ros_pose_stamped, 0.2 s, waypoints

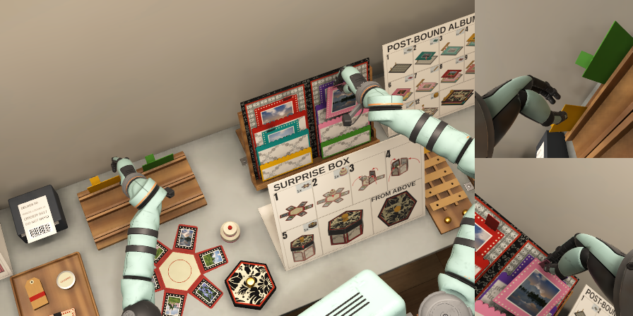R 702 -310 288, 40 7 -91, 92 -6 40, 0, tips 12 32 104, 20 41 105, 4 42 105. L 750 282 124, 27 35 -90, -96 1 -29, 25, tips 13 -20 104, 20 -58 105, 5 -58 105. Base. Camera 11 247 1676, 39 -16 -91, -38 -93 0
right_pose: {position: {x: 0.7024, y: -0.3104, z: 0.2880}, orientation: {x: 0.708, y: 0.676, z: 0.170, w: 0.116}}
right_gripper: {position: 0.0000}
right_thumb: {thumb_x: 0.0122, thumb_y: 0.0323, thumb_z: 0.1045}
right_index: {index_x: 0.0200, index_y: 0.0414, index_z: 0.1053}
right_middle: {middle_x: 0.0042, middle_y: 0.0420, middle_z: 0.1052}
left_pose: {position: {x: 0.7496, y: 0.2824, z: 0.1244}, orientation: {x: -0.702, y: 0.675, z: 0.022, w: 0.226}}
left_gripper: {position: 0.0251}
left_thumb: {thumb_x: 0.0131, thumb_y: -0.0205, thumb_z: 0.1043}
left_index: {index_x: 0.0205, index_y: -0.0579, index_z: 0.1053}
left_middle: {middle_x: 0.0054, middle_y: -0.0584, middle_z: 0.1048}
base: {forward: 0.0000, left: 0.0000, turn_left: 0.000}

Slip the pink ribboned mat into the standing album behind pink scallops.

right_pose: {position: {x: 0.7088, y: -0.3108, z: 0.2820}, orientation: {x: 0.712, y: 0.672, z: 0.171, w: 0.111}}
right_thumb: {thumb_x: 0.0135, thumb_y: 0.0428, thumb_z: 0.1011}
right_index: {index_x: 0.0185, index_y: 0.0368, index_z: 0.1037}
right_middle: {middle_x: 0.0044, middle_y: 0.0370, middle_z: 0.1027}
left_pose: {position: {x: 0.7497, y: 0.2825, z: 0.1247}, orientation: {x: -0.702, y: 0.675, z: 0.022, w: 0.226}}
left_gripper: {position: 0.0252}
left_thumb: {thumb_x: 0.0131, thumb_y: -0.0203, thumb_z: 0.1044}
left_index: {index_x: 0.0204, index_y: -0.0576, index_z: 0.1053}
left_middle: {middle_x: 0.0054, middle_y: -0.0585, middle_z: 0.1047}
